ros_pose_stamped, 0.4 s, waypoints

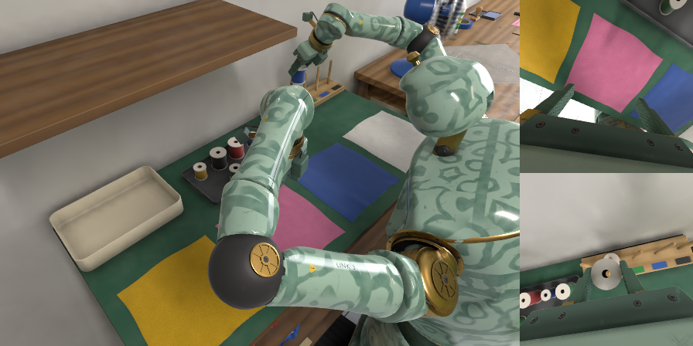R 662 -313 973, 52 -14 -84, -26 -96 0, 47. L 453 165 949, 0 0 -100, 0 -100 0, 110. Base. Camera 229 608 1480, 38 -61 -69, -85 -53 0
right_pose: {position: {x: 0.6618, y: -0.3133, z: 0.9733}, orientation: {x: 0.951, y: -0.127, z: 0.279, w: 0.038}}
right_gripper: {position: 0.0474}
left_pose: {position: {x: 0.4526, y: 0.1649, z: 0.9493}, orientation: {x: 1.000, y: 0.000, z: -0.001, w: 0.001}}
left_gripper: {position: 0.1100}
base: {forward: 0.0000, left: 0.0000, turn_left: 0.000}

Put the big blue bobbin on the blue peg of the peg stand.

right_pose: {position: {x: 0.6573, y: -0.4711, z: 0.9707}, orientation: {x: 0.933, y: -0.225, z: 0.273, w: 0.070}}
right_gripper: {position: 0.0436}
left_pose: {position: {x: 0.4525, y: 0.1648, z: 0.9493}, orientation: {x: 1.000, y: 0.000, z: 0.000, w: 0.000}}
